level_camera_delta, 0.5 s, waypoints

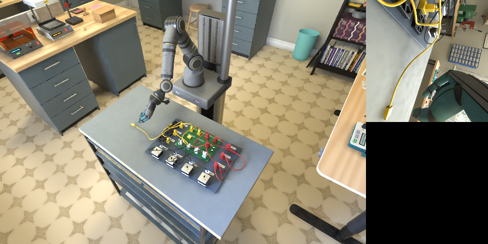R -266 823 800, -79 61 5, -4 2 -100, 14, tips 13 20 105, 13 58 106, 5 37 62. Base. Camera 1758, -4 73 68, 100 5 0

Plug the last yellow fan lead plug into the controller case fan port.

R491512491497555499500t500501500i500500500m499500500 B500500500
